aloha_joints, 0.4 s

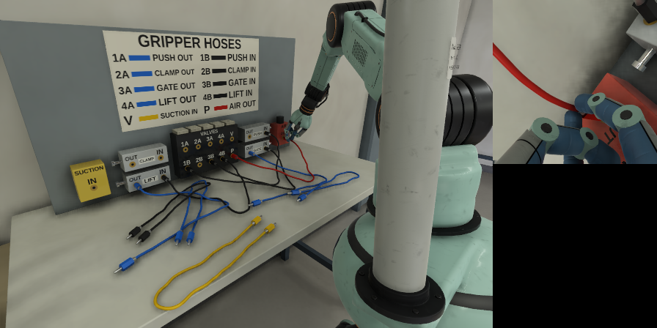R joints 38 52 72 40 34 -67, 587 -381 79, 46 1 -89, 89 1 46, 16, tips 0 28 102, 9 3 148, -9 3 147. Torso joints 281. Base. Camera -160 485 413, 72 -58 -37, -63 -77 -1
[0.660, 0.906, 1.256, 0.692, 0.598, -1.176, 0.11, 0.000, 0.028, 0.102, 0.009, 0.003, 0.148, -0.009, 0.003, 0.147, 0.281, 0.000, 0.000, 0.000]

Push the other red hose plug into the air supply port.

[0.653, 0.921, 1.216, 0.663, 0.615, -1.138, 0.12, 0.000, 0.028, 0.102, -0.011, -0.001, 0.136, 0.011, -0.002, 0.136, 0.281, 0.000, 0.000, 0.000]
